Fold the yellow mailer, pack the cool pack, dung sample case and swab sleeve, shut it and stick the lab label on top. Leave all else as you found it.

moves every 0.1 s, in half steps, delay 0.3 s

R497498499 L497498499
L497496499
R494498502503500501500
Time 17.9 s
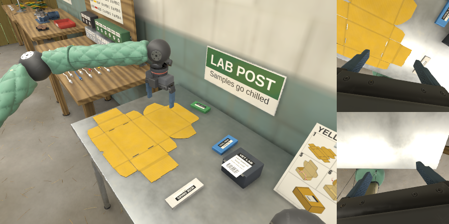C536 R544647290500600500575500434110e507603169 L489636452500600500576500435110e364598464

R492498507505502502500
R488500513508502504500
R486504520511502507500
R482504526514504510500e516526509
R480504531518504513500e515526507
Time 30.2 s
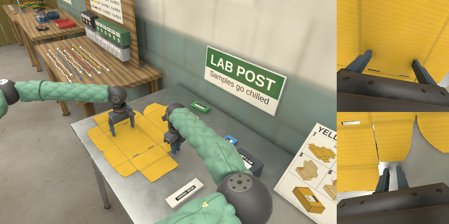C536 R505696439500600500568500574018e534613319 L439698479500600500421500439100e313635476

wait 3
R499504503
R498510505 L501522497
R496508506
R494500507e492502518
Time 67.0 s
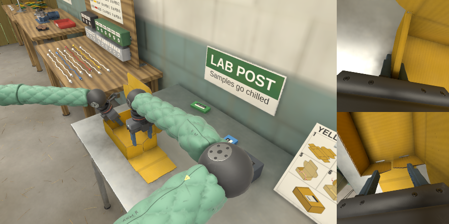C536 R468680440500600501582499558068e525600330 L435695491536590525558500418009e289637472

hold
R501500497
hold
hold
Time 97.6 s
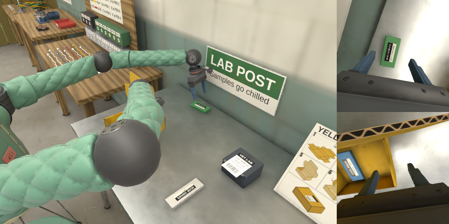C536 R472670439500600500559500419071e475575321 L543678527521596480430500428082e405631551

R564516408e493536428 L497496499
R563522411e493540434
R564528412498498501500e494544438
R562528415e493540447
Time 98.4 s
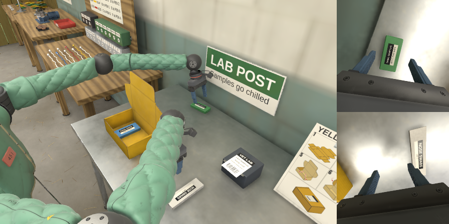C536 R501679399499600500560501420071e469588283 L544683527521596480431500428082e405634550

R521510471e502514495
R505500492
hold
L496498501
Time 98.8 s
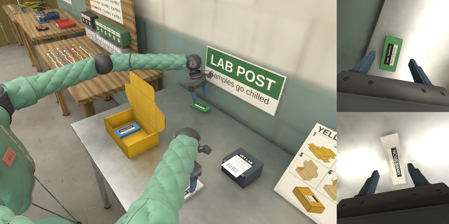C536 R512685385500600500561500421071e465595272 L544683527521596480431500428082e405634550

hold
hold
R496496501 L496494501
R495496504 L494494502
L494494502
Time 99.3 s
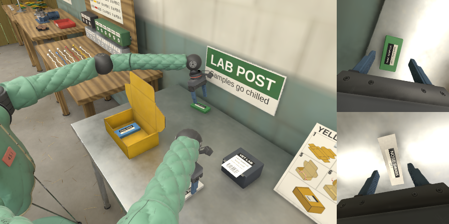C536 R512685384500600500561500421071e465595271 L544683527521596480431500428082e405634550

hold
hold
hold
L501518502500500500497
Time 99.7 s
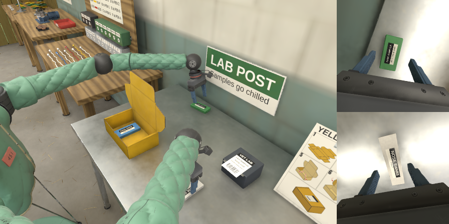C536 R512685385500600500561500421071e465595271 L543682527521596480431500428082e405634551

L505540502500500500496
L505552502
L501550502500502500497
L496540501
L496526501499500498497
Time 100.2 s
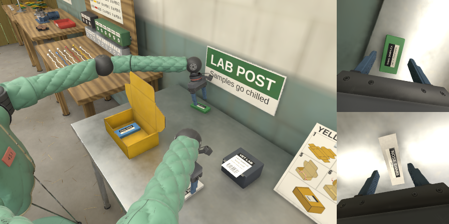C536 R512685385500600500561500421071e465595271 L545688527521596480430500428078e406636550

L496512501
L498500501500500500497
hold
L497496499500500500497
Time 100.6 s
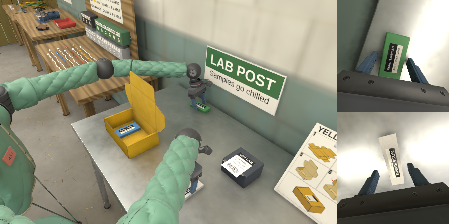C536 R512685385500600500561500421071e465595271 L545696527521596480430500428072e406642549

hold
L496496501500500500497
hold
L498496501500500500497
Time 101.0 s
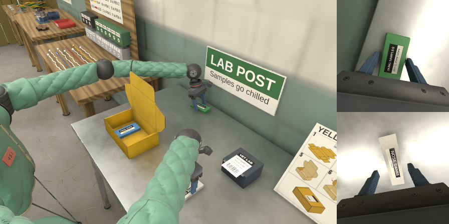C536 R512685385500600500561500421071e465595271 L545697527521596480430500429066e406642549

hold
L498498501500500500497
hold
L496498501500500500497
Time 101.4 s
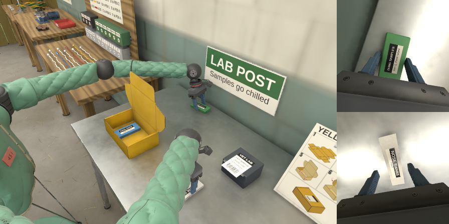C536 R512685385500600500561500421071e465595271 L545696527521596480430500429060e406642549

hold
L497496499499500498497
L497496499
hold
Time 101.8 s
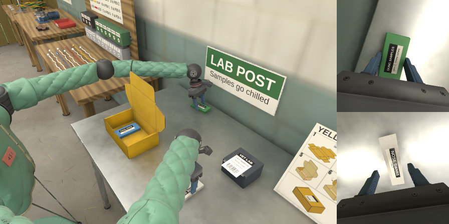C536 R512685385500600500561500421071e465595271 L545697527520596480430500429055e406642549

L496496501500500500496
L496496501500500500508
hold
L498496501
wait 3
L498472501e513490484
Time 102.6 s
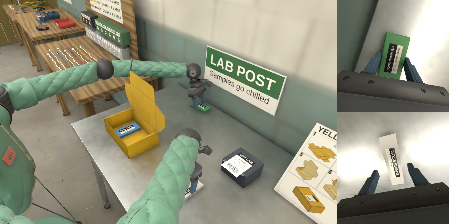C536 R512685385500600500561500421071e465595271 L545697527521596480430500429054e406642549

L495444498500498500500
L481418490500494500500
L465412479500490500500
Re507506514 L450404469500484500500e476462522
L439412461498480501500e473460525
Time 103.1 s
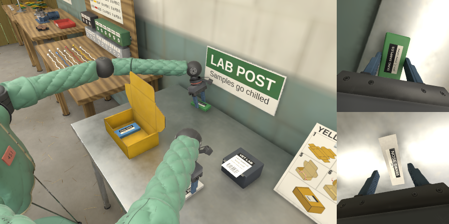C536 R512685385500600500561500421071e465594272 L545691527521596480430500428054e406638550

Re509510512 L435414458498478501500e470464524
L438412459498478501500e473466519
L435418458500478500500e476468515
L437410457500478500500e477464513
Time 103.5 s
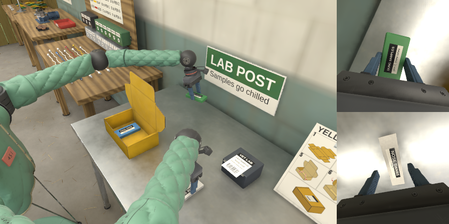C536 R512685385500600500561500421071e465594272 L535673521523596483439500421054e398630557

L436414460498478501500e482466509
L438414459498480501500e483464506
L435414458499478503500e486464503
L437416457501478502500e489462500
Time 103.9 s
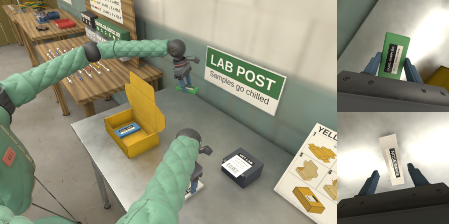C536 R512685385500600500561500421071e465595271 L522654512526596487453501412054e389620562

L435420456500478500500e487462500
L430422454500478500500e489460498
L426432449498478501500e489466498
L421440442498478501500e490468497
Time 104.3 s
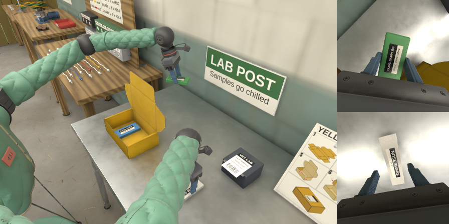C536 R512685385500600500561500421071e465595272 L508637503528596491468500405054e383611565

L417454437500476500500e490470497
L416468435500476500500e494476496
L416482433498478501500e496480495
L413490432499480503500e498480494
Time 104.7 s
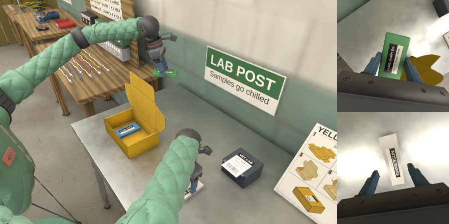C536 R512685385500600500561500421071e465595272 L493622491529596496485500401054e378602566

L412496428499478503500e502480493
L414498429498478501500e507480489
L413508428500476500500e510480488
L417522431500474500500e516484486
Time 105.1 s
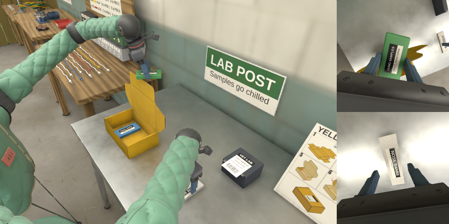C536 R512685385500600500561500421071e465595272 L474618477529596501502500400054e374595566

L435550441498472501500e526498484
L459578458499470503500e533514486
L485598478499472503500e536530489
L506604493498474501500e534540494
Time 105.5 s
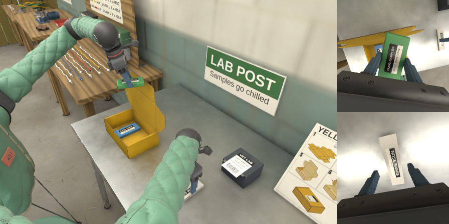C536 R512685385500600500561500421071e465595272 L456620462529595507521501402054e375590563

L516604503500476500500
L519604506500478500500
L522606507499478498500
L522600507499480498500e530554495
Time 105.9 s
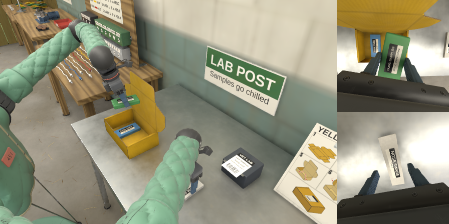C536 R512685385500600500561500421071e466595272 L453640455526596512541500409054e381594561

L513578506500488500500
L503550503500496500500
L498524501499498498500
hold
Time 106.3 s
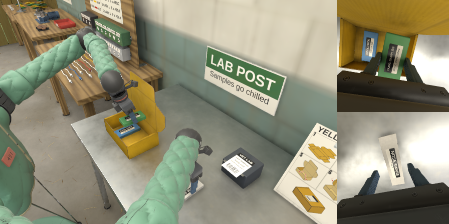C536 R512685385500600500561500421071e465595272 L458664457524596516556500417054e388604560

hold
hold
L499520503
L498546505
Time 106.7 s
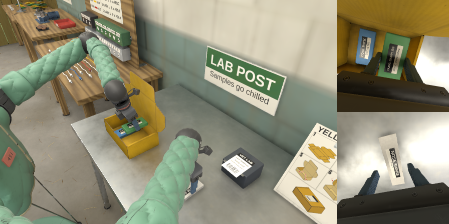C536 R512685385500600500561500421071e465595272 L458671457524596517558500418054e389608560

L498568505e511540500
L499580503e513544500
L498578501
L496564500
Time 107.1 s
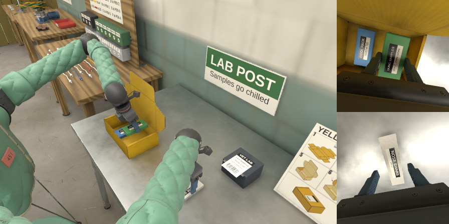C536 R512685385500600500561500421071e465595272 L459676457524596517558500418054e390611560

L496540500
L496520501500500500513
L498506501
hold
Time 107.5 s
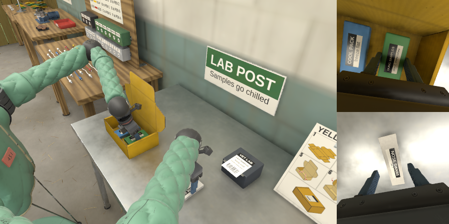C536 R512685385500600500561500421071e465595272 L459693457524596517558500418054e392620560

hold
hold
hold
L496470501
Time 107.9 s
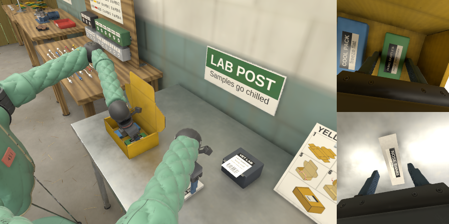C536 R512685385500600500561500421071e465595272 L459696457524596517558500418067e392622560

R498496501 L498438501e496466500
L498410501
L494396502500502500500
L481396513500510500500
L465406526501518502496e450460525
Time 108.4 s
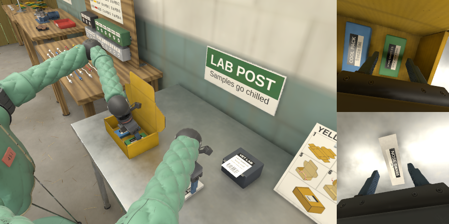C536 R512685385500600500561500421071e465595272 L459687458524596517558500418067e391618560

L446416539501528502500
L436422547501534502500
L431426551501538504500
L436430551500538504495
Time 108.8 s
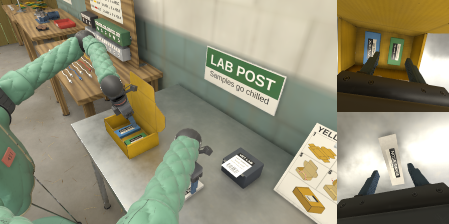C536 R512685385500600500561500421071e465595272 L454666461525596515549501413063e384607564

L447436558500538504500e402502541
L456444565501536504500e405510537
L468448574501536504500e408518534
L479456580501538504495e416524527
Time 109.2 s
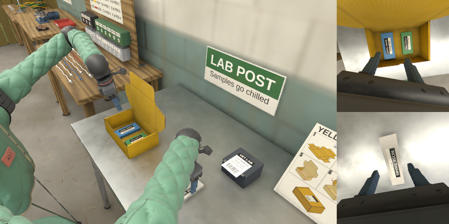C536 R512685385500600500561500421071e465595272 L440651472526596507523501403058e362604574

L491464591501538504500e423528522
L503472595500536504500e436528517
L512476600501538504500
L520480599501538504495
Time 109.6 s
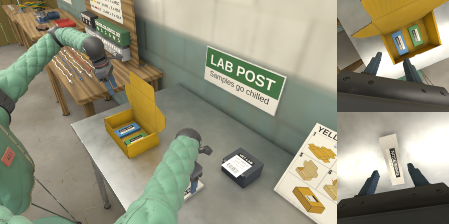C536 R512685385500600500561500421071e465595272 L434641489525597501494502400053e341607581

L529482596501538504500
L539484588501538502500
L551486579501536502500e521506499
L562486571503536503495e545498494
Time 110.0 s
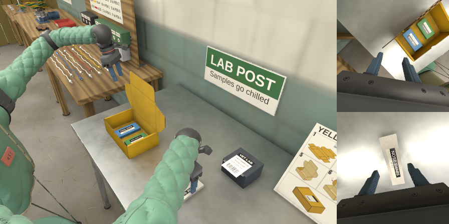C536 R512685385500600500561500421071e466595272 L437636511521598494466501406048e327613585

L577488563503538503500e560492490
L585492552503538501500
L592490547503538501500
L590490541501536502496
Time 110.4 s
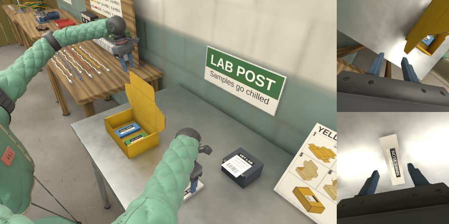C536 R512685385500600500561500421071e466595272 L450633529516598489441500419043e329614585

L574492532501528502500e582492478
L553494521503520501500
L527494509502510499500
L508496499502504499500
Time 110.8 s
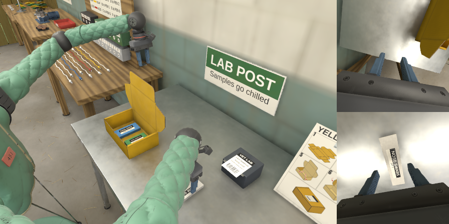C536 R512685385500600500561500421071e465595272 L469632540510598485421498438039e345613582

L499496498
hold
hold
hold
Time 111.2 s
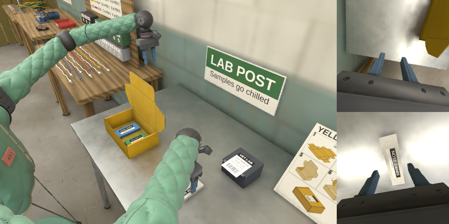C536 R512685385500600500561500421071e465595272 L475632542508599485417499444039e351612580

R499498498 L499498496
hold
R499498498
R499498498 L499496498
hold
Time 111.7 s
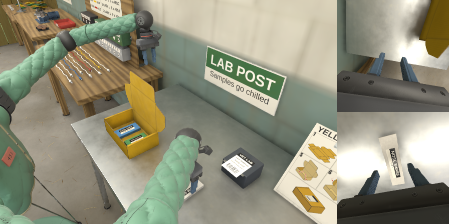C536 R512685385500600500561500421071e465595272 L475632541509599485417499444039e352612579

hold
R498516494500500500497
R497536492500502500496
R496546495e517540506
R499542496502500499497e517548505
R499534496e515542505
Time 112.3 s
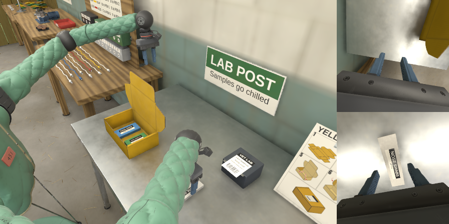C536 R512688384500600500561500421067e466596272 L475632542509599485417499444039e352612579

R497524499500500500497e512524510
hold
R498500501499500498497
hold
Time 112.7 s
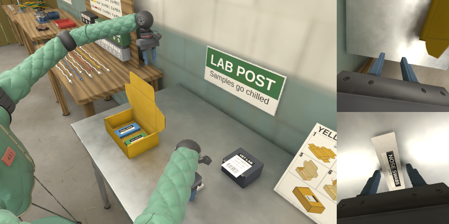C536 R512696384500600500560500420061e467604270 L475632541509599485417499444039e352612579

R499498498500500500497
hold
R499498498500500500497
hold
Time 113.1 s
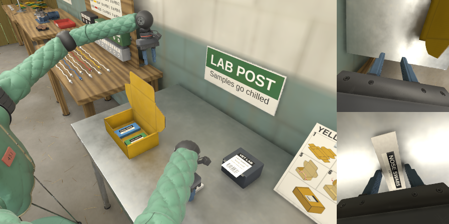C536 R512697384500600500560500420055e468604271 L475632541509599485417499444039e352612579

R497496499500500500497
hold
R497498499502500499497
hold
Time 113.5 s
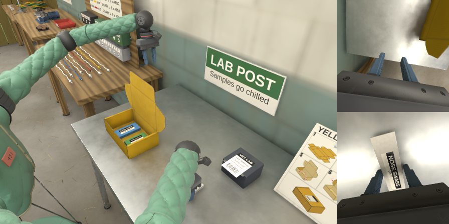C536 R512697384500600500560500420049e468604271 L475632541509599485417499444039e352612579

R499498498500500500497
hold
hold
hold
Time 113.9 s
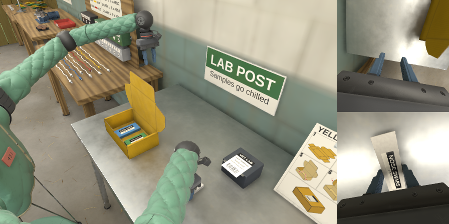C536 R512698384500600500560500420044e468605270 L475632541509599485417499444039e352612579

hold
R497472499
R496446501500498500500
R480426510500490500500e498476507
R462420518500480500500e498470511
R448424528500470500500e500468517
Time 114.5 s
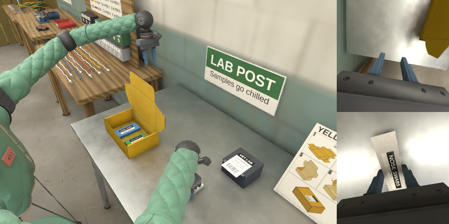C536 R512696384500600500560500420044e467604270 L475632541509599485417499444039e352612579

R440438535500466500500
R437450543500464500500
R437460549500462500500
R440472556500462500500e522484549
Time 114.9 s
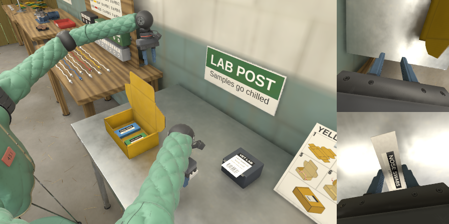C536 R505680388500600500571500429044e465597270 L475632541509599485417499444039e352612579

R441482565501462502500e527484562
R442490568501462502500e529488568
R443494570500464500500e530490574
R444494572500464500500e529490579
